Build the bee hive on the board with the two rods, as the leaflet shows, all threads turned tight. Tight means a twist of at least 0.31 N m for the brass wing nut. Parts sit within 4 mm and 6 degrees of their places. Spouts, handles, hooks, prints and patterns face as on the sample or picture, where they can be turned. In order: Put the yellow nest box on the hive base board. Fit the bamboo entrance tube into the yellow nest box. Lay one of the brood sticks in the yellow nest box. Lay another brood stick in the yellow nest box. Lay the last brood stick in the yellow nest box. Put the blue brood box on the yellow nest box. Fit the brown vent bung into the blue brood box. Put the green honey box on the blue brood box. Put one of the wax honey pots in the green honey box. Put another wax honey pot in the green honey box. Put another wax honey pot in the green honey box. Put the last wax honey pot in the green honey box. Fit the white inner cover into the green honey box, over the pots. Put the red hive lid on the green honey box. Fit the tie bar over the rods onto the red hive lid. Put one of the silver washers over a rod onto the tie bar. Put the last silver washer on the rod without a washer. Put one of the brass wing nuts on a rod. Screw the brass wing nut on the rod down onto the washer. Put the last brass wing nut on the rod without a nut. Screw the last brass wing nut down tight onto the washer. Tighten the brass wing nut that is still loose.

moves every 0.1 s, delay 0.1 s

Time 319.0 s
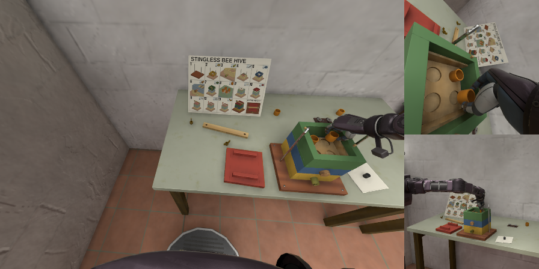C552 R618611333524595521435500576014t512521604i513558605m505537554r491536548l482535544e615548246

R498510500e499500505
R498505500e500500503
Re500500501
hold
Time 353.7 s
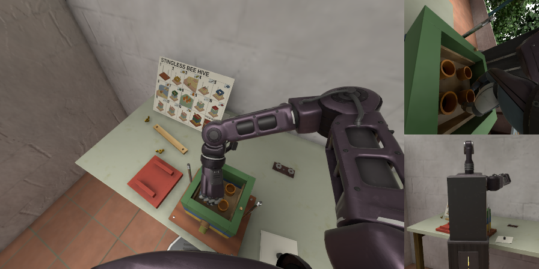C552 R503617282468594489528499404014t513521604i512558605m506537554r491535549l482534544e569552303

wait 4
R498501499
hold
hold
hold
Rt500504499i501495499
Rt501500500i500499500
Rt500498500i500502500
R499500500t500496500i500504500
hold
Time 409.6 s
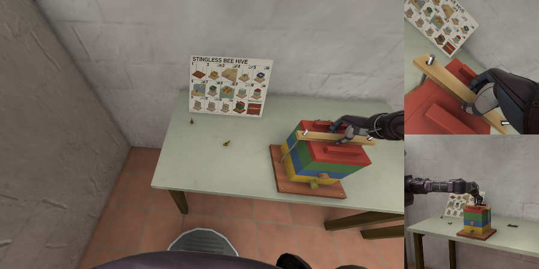C552 R610601325500600500511500599026t512519605i520558606m505558606r492535548l482534544e617548236

Rt501495500i500506500m500507500r500500502l500500501
Rt500497500m500506500r500498503
R498500501t500499500r500499505l500499505
Rt500501500i500500499m500502499
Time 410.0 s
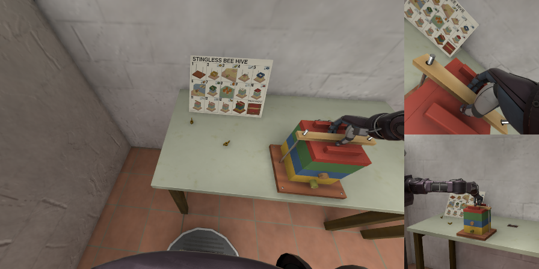C552 R610601325500600500511500599036t513515605i520563606m505563606r492534550l482534545e617548236

R499495501
R499485500r500500502l501499502
R499475500l500500501
R498468500m500499501l500500501
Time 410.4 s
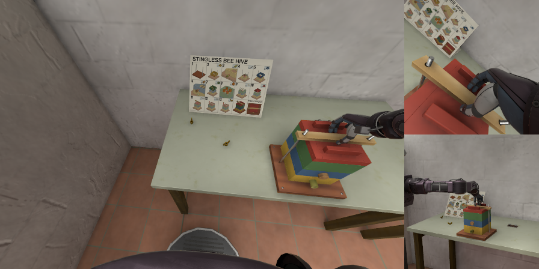C552 R610597325500600499511501599036t513516605i520563605m505565605r492534554l482533550e617547236

R498472499m500498501r500500501
R498485499
R499496500m500499500
hold
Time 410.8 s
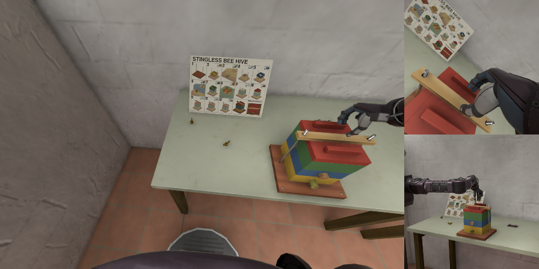C552 R610589325500600500511500599035t513516605i520563605m505563606r492534555l482533550e617546236

hold
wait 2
Rt500497500i499504501m500496498
Rt500489501i498512502m499485489
Rt500480500i496520500m499475473
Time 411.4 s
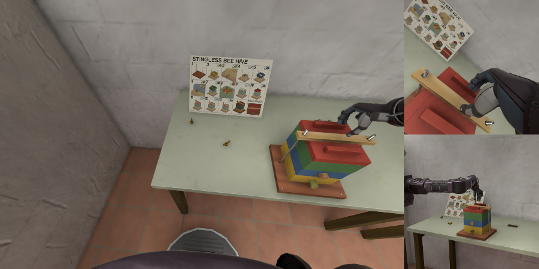C552 R610589325500600500511500599035t513515605i520564605m505562605r492534555l482533550e617546236

Rt500478499i495520498m500480465
Rt500484498i495514497m501490471
Rm501498487
Rm500499495
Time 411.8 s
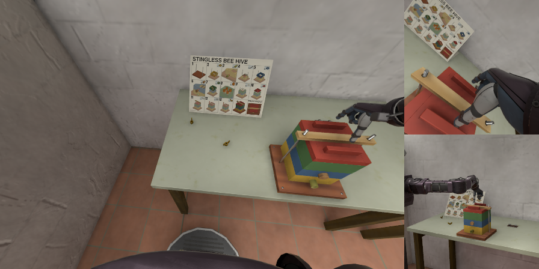C552 R610589325500600500511500599059t513491604i514588604m505537566r492534555l482533550e617546236

Rm500500497
hold
B501496500
B503490500
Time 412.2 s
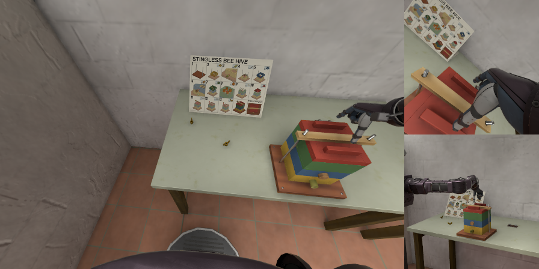C552 R610589325500600500511500599061t513490603i513589604m505537563r492534555l482533550e617546236

B505483500
B508476500
B510469500
B512463500
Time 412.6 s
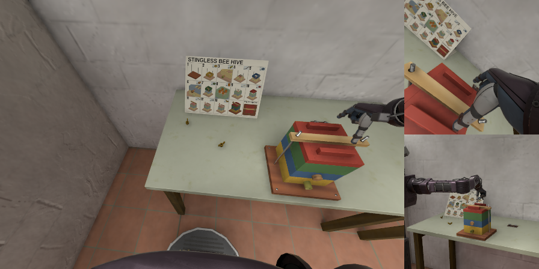C552 R610589325500600500511500599061t513490603i513589604m505537563r492534555l482533550e616546236

B513458501
B515453501
B516449500
B517446500
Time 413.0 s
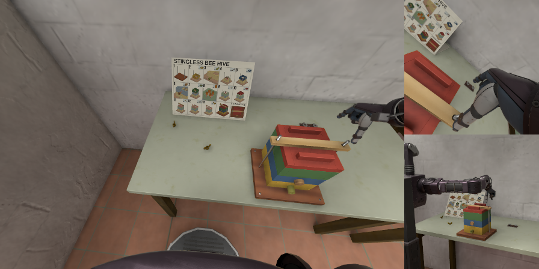C552 R610589325500600500511500599061t513490603i513589604m505537563r492534555l482533550e617546236

B518443500
B518442501
B519441500
B519441500
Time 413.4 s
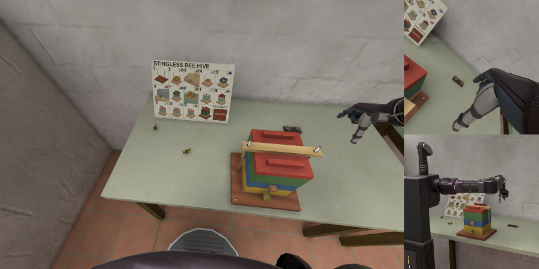C552 R610589325500600500511500599061t513490603i513589604m505537563r492534555l482533550e614546235

B518442500
R498499500 B517444501
B517447501
B516450500
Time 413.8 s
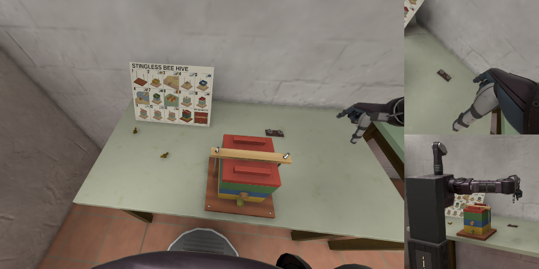C552 R610589325500600500511500599061t513490603i513589604m505537563r492534555l482533550e616546236

B515454500
B513458500
B511465500
B509470500
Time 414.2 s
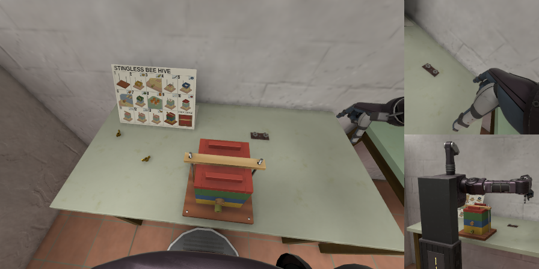C552 R609589325500600499511501599061t513490603i513589604m505537563r492534555l482533550e614546235

B507477500
B505484500
B503491500
hold
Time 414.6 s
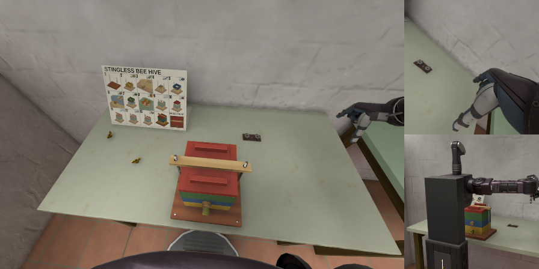C552 R609589325500600500511501599061t513490603i513589604m505537563r492534555l482533550e616546236

hold
hold
hold
hold
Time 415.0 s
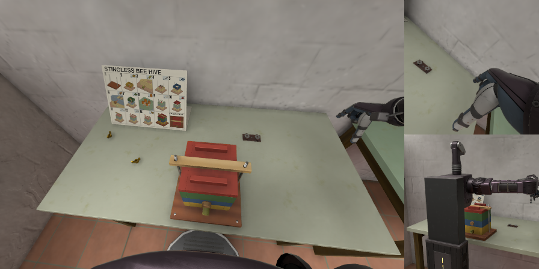C552 R610588325500600500511500599061t513490603i513589604m505537563r492534555l482533550e617546236

hold
hold
hold
R485515511500494500500t500508500i499492501
R471531522501487500500t500513496i499488497
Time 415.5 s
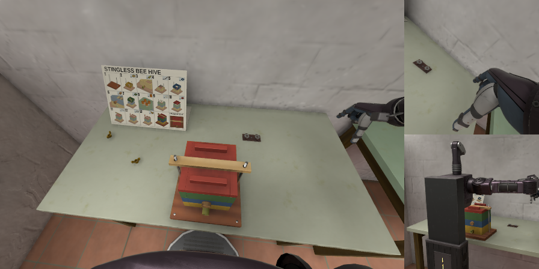C552 R609589326500600500511500599060t513490603i513589604m505537563r492534555l482533550e617546238

R465539528501484500500t500515489i500488493
R465539528501484500500t500513487i500488487
R465538527502485500500t501511491i501490490
R465538527502485500500t501511496i501490494
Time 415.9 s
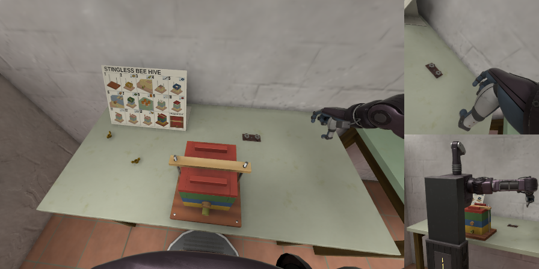C552 R597603335500600500491500600035t513507595i513573597m505537563r492534555l482533550e615545248

R465538527502484500500t500502499i500501500
R465537527501484500500t500504499i500496499m500500498r500500498l500500499e482511542
R464538527501484500500t500500499i500499499m500500499r499500500l501500500e478516543
R465538527502485500500t500502499i501495498m500500499r500500499l501500499e476524539
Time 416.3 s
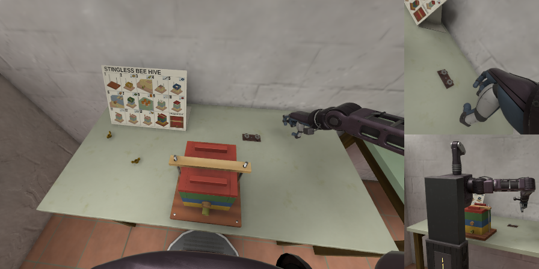C552 R581621348499600501466498594023t513515591i513565592m505537562r492534555l482533550e606551270

R465538527502485501500t500502499i501496499m500500497r500500498l500500498e473532535
R467536526502485501500t500499500i500500501m500500501r500500501l500500501
R469534524501486500500t500501500i500498500m500500501r500500501l500500501
R472530521501488500500i500500501m500500502r500500502
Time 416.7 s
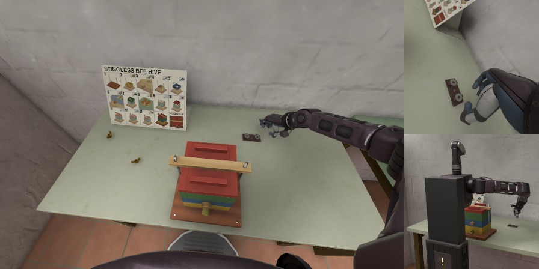C552 R569635358498600503449497586020t513517590i514561591m505537560r492534554l482533549e597561281

R477523516501492500500i500497499r500501500
R484516511501496500500t500500501i500500501m500500501r500500501
R491508505t500500501
R496503501
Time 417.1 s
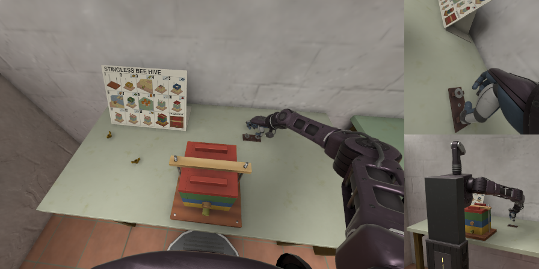C552 R559647366497600503438496578019t513517590i514560591m505537562r492534556l482533550e584574289

R499500500
hold
R498499500500499500500
hold
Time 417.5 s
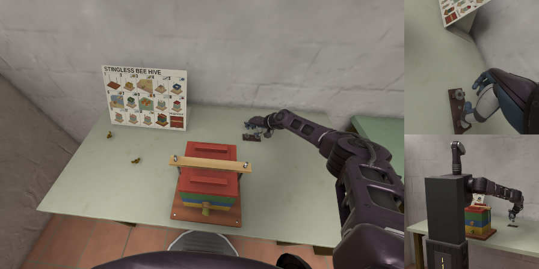C552 R559647366497600503438496578019t513517591i514561592m505537563r492534556l482533550e584575289

R499499499
hold
hold
hold
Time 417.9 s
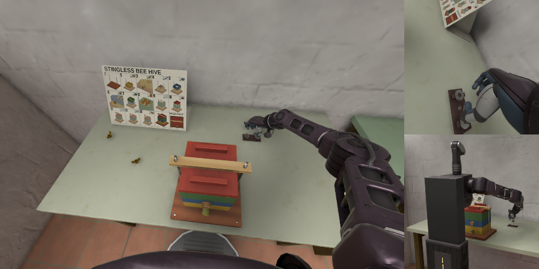C552 R559647366497600503437496578019t513517591i514561592m505537563r492534556l482533550e584575289

hold
R499499498
hold
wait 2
R495509499
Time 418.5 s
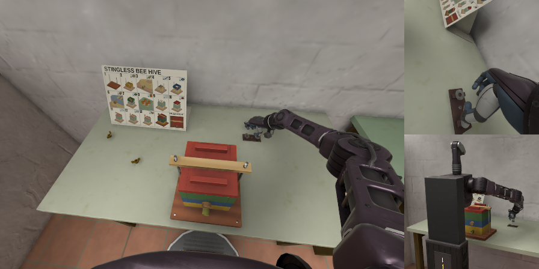C552 R559647366497600503437496578019t513517591i514561592m505537563r492534556l482533550e584575289

R491518499
R491520499
R493515499
R497509499
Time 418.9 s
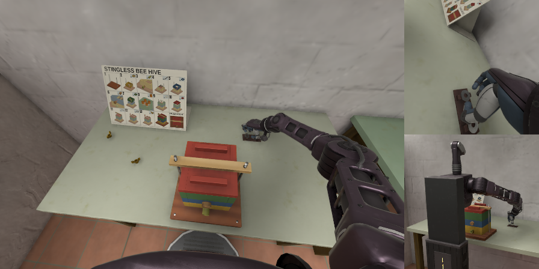C552 R556654366497600503437496578019t513517591i514561592m505537563r492534556l482533550e579580290

R498506499
hold
hold
hold
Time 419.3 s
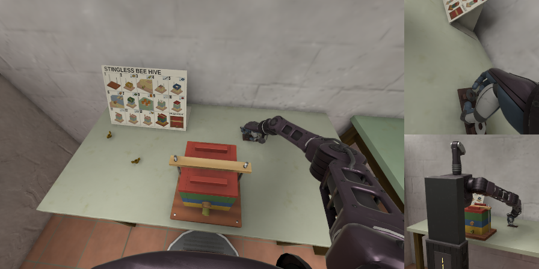C552 R556656366497600503437496578019t513517591i514561592m505537563r492534556l482533550e578581290

Rt501512500i501489500
Rt500503499i500497499m500500499r500500499
Rt501503499i501496499m500499500
Rt500497499i500498499
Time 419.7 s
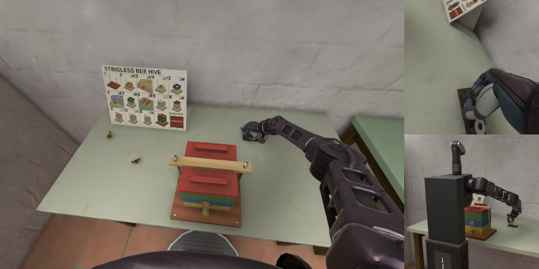C552 R556656366497600503437496578012t514522590i514556591m505537562r492534555l482533550e578581290

Rt500501499i501495499m500500499r500500499l500500499
Ri501495498m500500497r500500498l500500498
Rt501503499i501495499r500500497
Rt501504499m500500497l501500498
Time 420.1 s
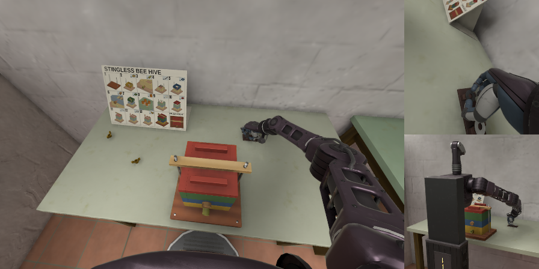C552 R556656366497600503437496578011t514522590i515554591m505536560r492534554l482533549e578581290

Ri501494498m500500497r500500498l501500498
Rt500505498i501493497r500500498
Rm500500497r500500498l500500498
hold
Rm500500497r500500498l500500498
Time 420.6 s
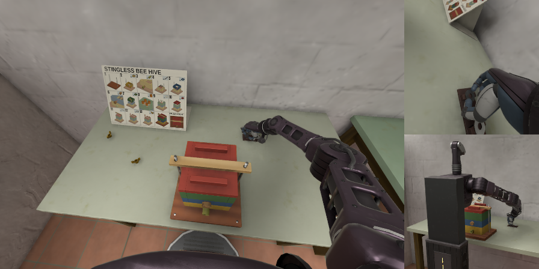C552 R556656366497600503437496578010t514522591i515554592m505536555r492533550l482533545e578581290

hold
hold
R497489499m500501499r500501499l500501499
R495478497500499500500e516480499
R488470493500496500500
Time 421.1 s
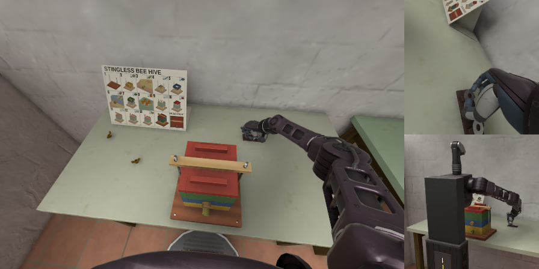C552 R555653366497600503437496578010t515522591i515554592m505537553r492534549l482534544e579580290

R479467487500492499500
R470465481500488499500t500505498i501493498r499501499l500501499
R463466477500485500500
R459467475499484500500e507474502
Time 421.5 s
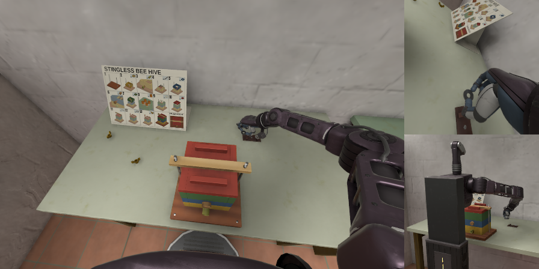C552 R546640360498600503428496569010t515523591i515553592m505537553r492535548l482535543e587568289

R458467475499483500500e502475505
R457467475499483500500
R457466475499483500500
R457466474499483499500
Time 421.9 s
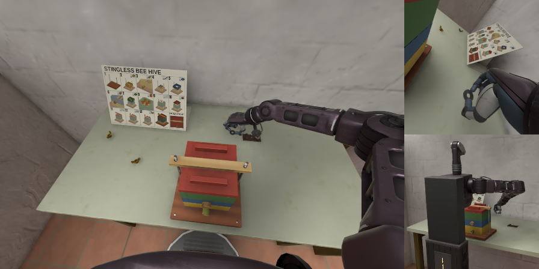C552 R529626350497600502414497550010t515523591i515553592m505537553r491535547l482535543e589558291

R456466474499483499500
R457467474500483500500
R458468475500483500500e486483511
R458467475499483500500e482481512
